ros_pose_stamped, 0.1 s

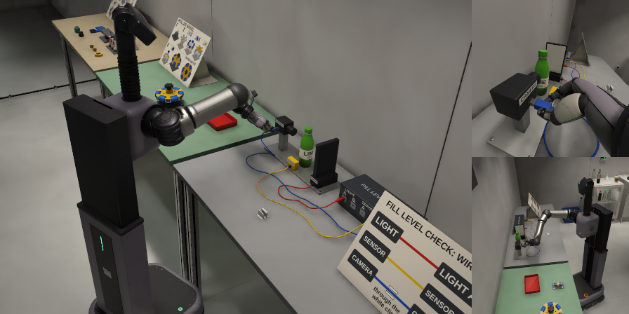R 603 -214 129, 60 -33 -73, -40 -91 8, 6, tips 14 26 104, 13 51 105, 6 38 52, -9 36 47. Base. Camera -929 -1279 1176, 65 54 -54, 64 -77 1
pose: {position: {x: 0.6028, y: -0.2145, z: 0.1295}, orientation: {x: 0.913, y: -0.177, z: 0.351, w: 0.113}}
gripper: {position: 0.0057}
thumb: {thumb_x: 0.0136, thumb_y: 0.0262, thumb_z: 0.1043}
index: {index_x: 0.0130, index_y: 0.0512, index_z: 0.1052}
middle: {middle_x: 0.0059, middle_y: 0.0378, middle_z: 0.0523}
ring: {ring_x: -0.0086, ring_y: 0.0358, ring_z: 0.0470}
base: {forward: 0.0000, left: 0.0000, turn_left: 0.000}

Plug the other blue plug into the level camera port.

pose: {position: {x: 0.6024, y: -0.2154, z: 0.1293}, orientation: {x: 0.915, y: -0.171, z: 0.349, w: 0.104}}
gripper: {position: 0.0000}
thumb: {thumb_x: 0.0138, thumb_y: 0.0352, thumb_z: 0.1016}
index: {index_x: 0.0142, index_y: 0.0429, index_z: 0.1029}
ring: {ring_x: -0.0086, ring_y: 0.0358, ring_z: 0.0469}
base: {forward: -0.0001, left: -0.0001, turn_left: 0.000}
